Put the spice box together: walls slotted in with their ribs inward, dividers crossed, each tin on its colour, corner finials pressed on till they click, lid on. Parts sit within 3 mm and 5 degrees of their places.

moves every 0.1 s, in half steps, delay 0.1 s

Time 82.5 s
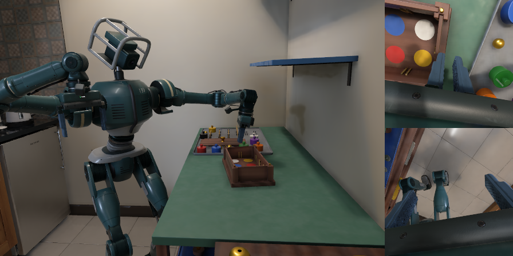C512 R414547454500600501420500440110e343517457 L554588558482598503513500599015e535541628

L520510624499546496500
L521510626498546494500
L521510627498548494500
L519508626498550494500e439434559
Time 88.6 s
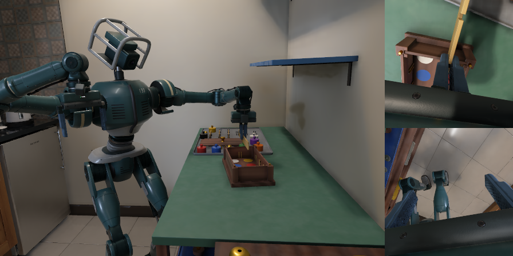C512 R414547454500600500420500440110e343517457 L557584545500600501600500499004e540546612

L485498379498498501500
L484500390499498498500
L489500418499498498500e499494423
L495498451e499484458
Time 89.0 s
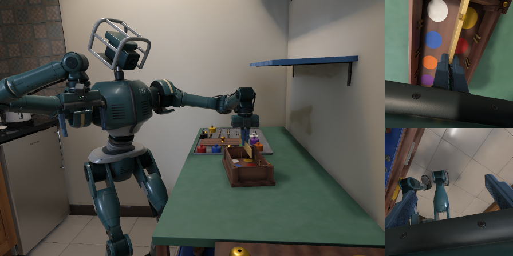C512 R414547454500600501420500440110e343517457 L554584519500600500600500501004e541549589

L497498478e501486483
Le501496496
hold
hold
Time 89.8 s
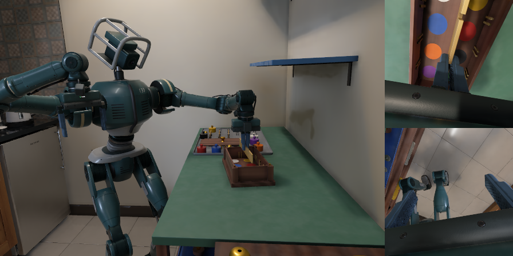C512 R414547454500600501420500440110e343517457 L553587515500600500600500501004e541549587

L500522500
L500522500
L501526502
L501528502
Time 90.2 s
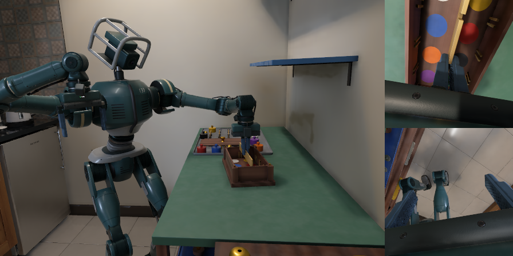C512 R414547454500600501420500440110e343517457 L553593515500600500600500501004e541551588

L500530500
L498532501
L499534503
L501534504
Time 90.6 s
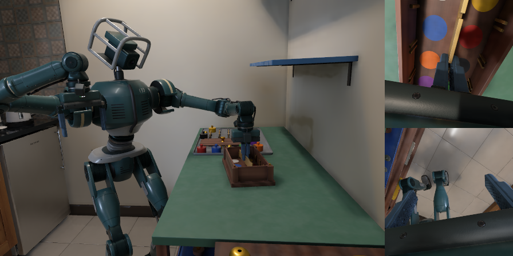C512 R414547454500600501420500440110e343517457 L553599515500600498600500501004e540553589

L501530504
L499536504
hold
hold
L501524504
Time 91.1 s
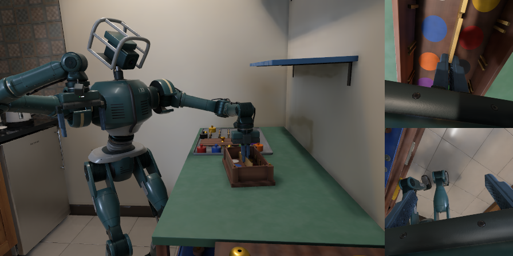C512 R413547455500600500420500440110e343517457 L553599515501600498600499501004e540553589

L501510504
L501492502
L501474502
L501458502
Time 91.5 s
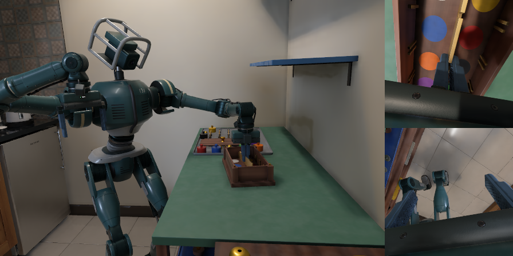C512 R414547454500600501420500440110e343517457 L553596515500600500600500501004e540552588

L500454500
L500456500
L500460500
L499464498
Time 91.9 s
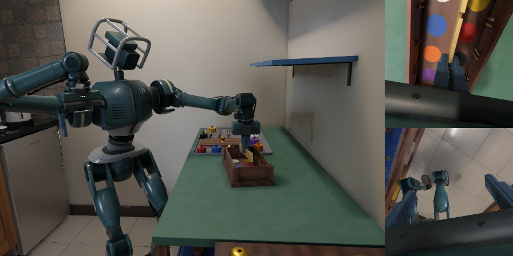C512 R414547454500600501420500440110e343517457 L554587515500600500600500501004e541549587

L499470498
L500482500
hold
L500500500
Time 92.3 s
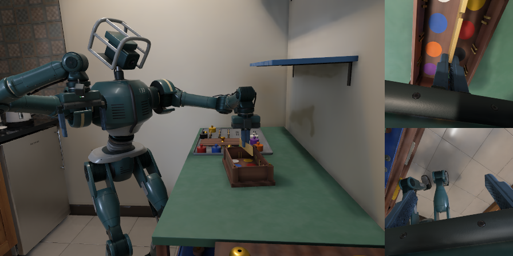C512 R414547454500600501420500440110e343517457 L553582515500600500600500501004e541548586

hold
L500502500502500499500e501492497
L500504500510500499500e502482485
L499504498517500501500e499478477
L497510499517500501500
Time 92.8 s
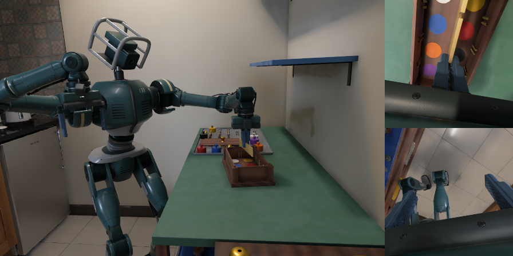C512 R414547454500600501420500440110e343517457 L553583515500600505600500501004e541544583

L498514501515500500500e497490478
L501518502e499492492
L502520499e501496502
L500524500
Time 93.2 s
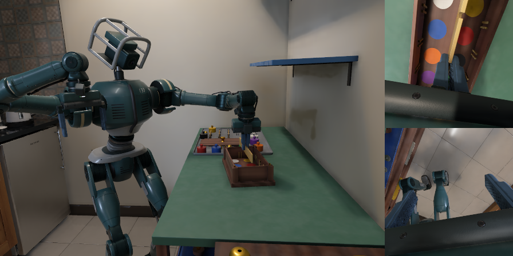C512 R414547454500600501420500440110e343517457 L553586515500599514600500501004e541543581

L500524500
L500526500
L500528500
L499532503
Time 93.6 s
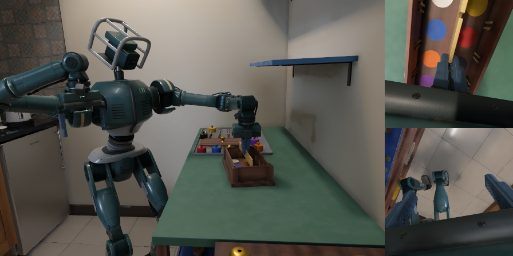C512 R414547454500600501420500440110e343517457 L553592515500599513600500501004e541545581

L499534503
L500534500
L500534500
L501528502
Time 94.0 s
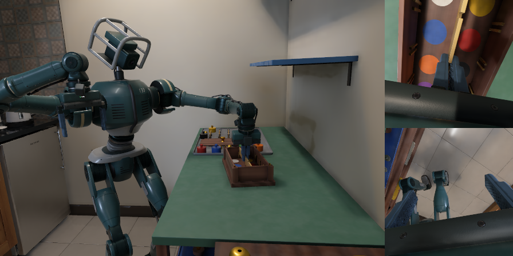C512 R414547454500600501420500440110e343517457 L553600515500599513600500501004e540548582

L501520502
hold
hold
hold
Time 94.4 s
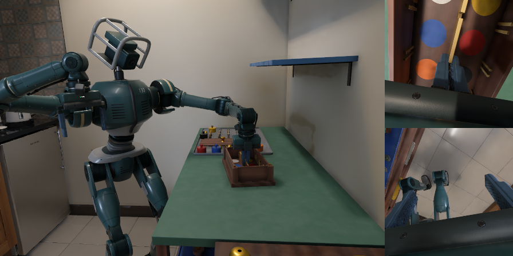C512 R414547454500600501420500440110e343517457 L553603515500599513600500501004e540549582

L500502500502500499510
hold
hold
hold
hold
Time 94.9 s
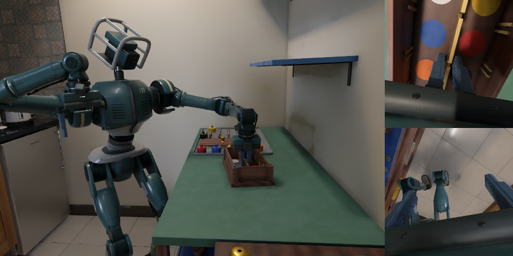C512 R414547454500600501420500440110e343517457 L553603515500599514600500501014e540550582

hold
L500484500
L501466502
L500452513
L500450527
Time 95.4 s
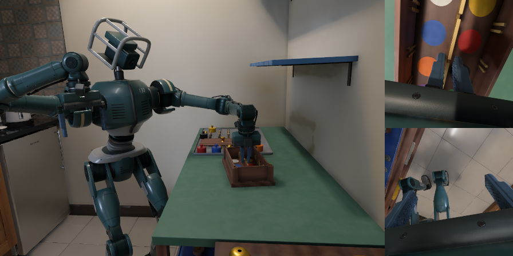C512 R414547454500600501420500440110e343517457 L553597516500599514600500501014e541547583

L502460560500502500500
L504474593
L506482611501502502500e503480608
L506484618503502501503
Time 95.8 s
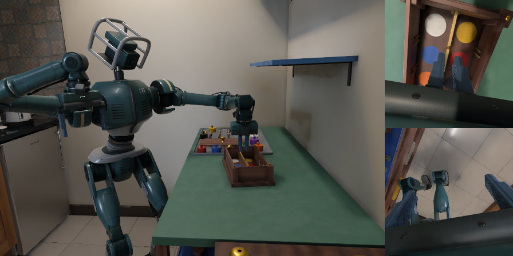C512 R414547454500600501420500440110e343517457 L554590535500599514600500500014e542543601

L504492620503502501500
L505498622503504501500
L505502622
L505506622503502501500
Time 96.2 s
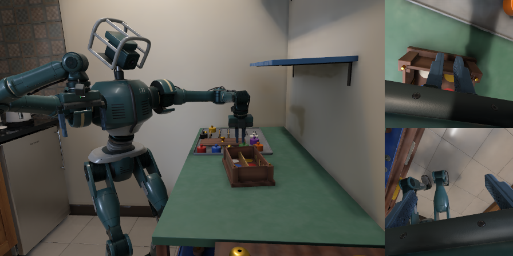C512 R414547454500600501420500440110e343517457 L555589562501599515600500497017e536538626

L505506622
L507506622502502499500
L506506620502504499500
L504506620503502501503e431468574
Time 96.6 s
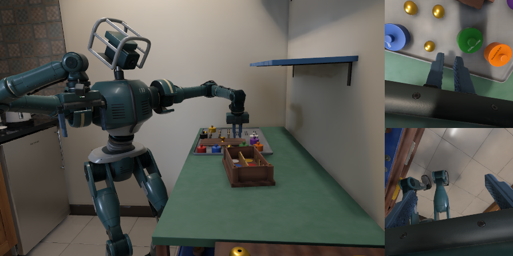C512 R414547454500600501420500440110e343517457 L556590589501599516600500495017e523529647

L505506622503502501500
L505506622
L505506622502502499500
L504506620502502499500
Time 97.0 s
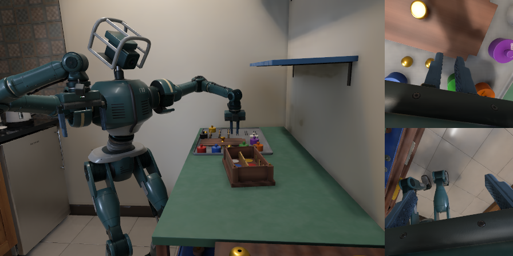C512 R414547454500600501420500440110e343517457 L556592616501599517600500494020e506522660

L505506622502502499500
L505506622502504499500e439490527
L504506620
L504506620504502501500
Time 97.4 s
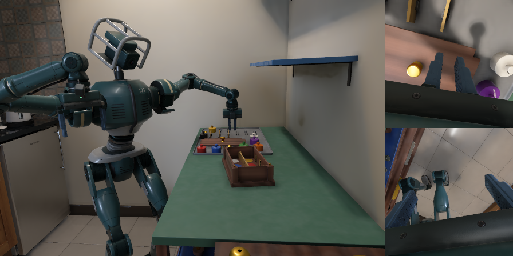C512 R414547454500600501420500440110e343517457 L557593643501598517600500492020e492519666

L504504620504502501500
L504504620502502499500
L504506620502504499500e478510509
L504506620e485514507
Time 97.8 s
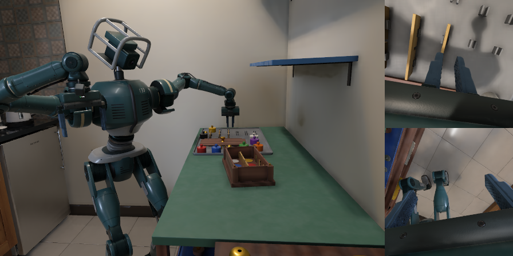C512 R414547454500600501420500440110e343517457 L558595670502598519599500490020e486519668

L504506620502502499500e493516504
L504506618504502499500e505522503
L505506614504504499500
L505504601
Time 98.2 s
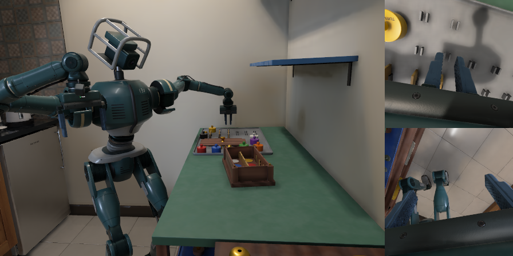C512 R414547454500600501420500440110e343517457 L559596696502598520599500488020e487524669

L504502572
L505502542
L504500520
hold
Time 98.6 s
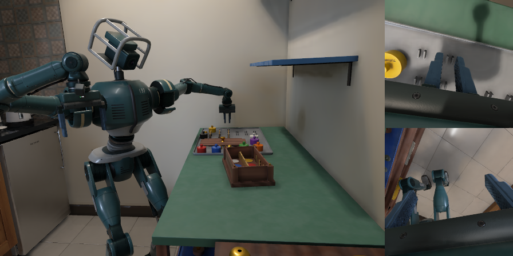C512 R414547454500600501420500440110e343517457 L559597708503598520599500488020e490527668

hold
hold
hold
B504497500
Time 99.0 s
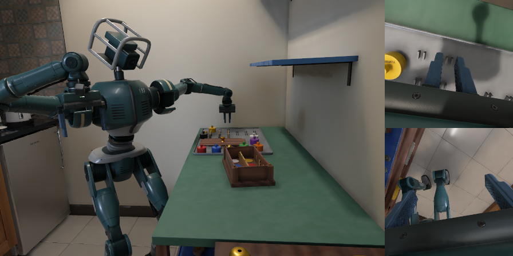C512 R414547454500600501420500440110e343517457 L559597708503598521599500488020e490527668

B510490500
B518483500
B524478500
B529474501
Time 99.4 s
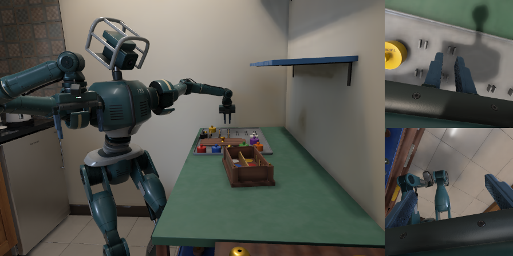C512 R413547445500600500420500440110e342517447 L558597698503598521599500488020e489527658

B533470501
B535467500
B536466500
B536467501
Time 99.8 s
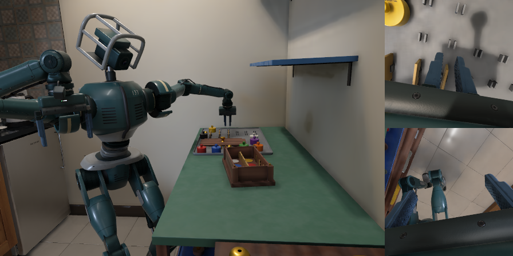C512 R411547424500600501420500440110e340517426 L556596677503598521599500488020e487527638

B534470501
B529474500
B524478500
B519482500
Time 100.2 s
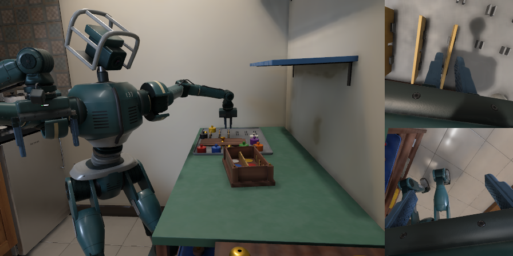C512 R410547406500600501420500440110e339517408 L555596659503598521599500488020e485527620

B512488500
B505495500
hold
hold
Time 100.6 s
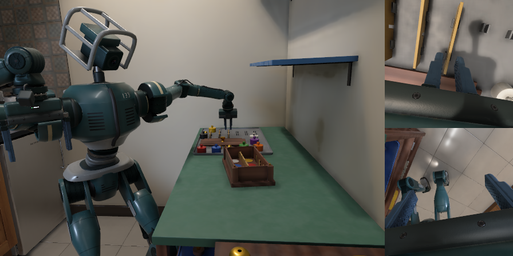C512 R409547401500600501420500440110e338517403 L554597655503598521599500488020e485527615

hold
hold
hold
L502510499
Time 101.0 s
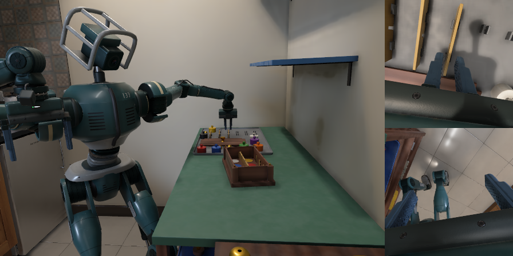C512 R409547401500600501420500440110e338517404 L554597655503598521599500488020e485527615

L503520501
L503530501
L503536501500502500500
L503532501
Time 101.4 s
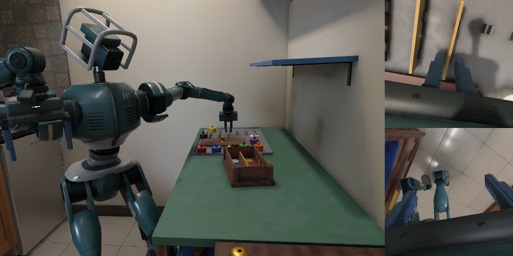C512 R409547401500600501420500440110e338517403 L555603655503598521599500487020e486530615

L500522500
L499512498
hold
L500500500
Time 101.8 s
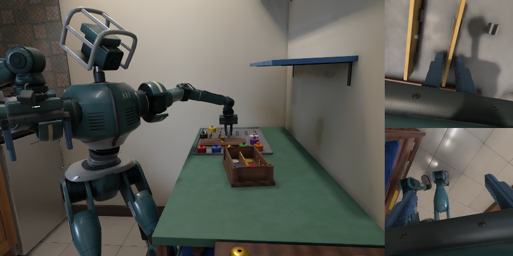C512 R409547401500600501420500440110e338517403 L555606655503598521599500487020e487532615

L500500500500500500480
L500500500
hold
hold
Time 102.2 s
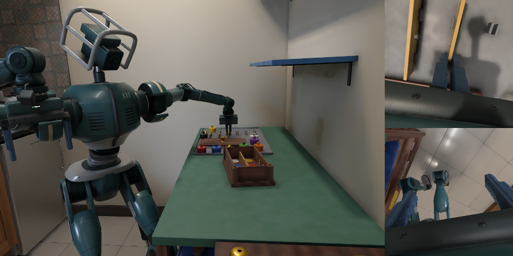C512 R409547401500600501420500440110e338517403 L554606655503598521599500487004e487532615

hold
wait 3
L500484500
L501466497
L503458482500504500500
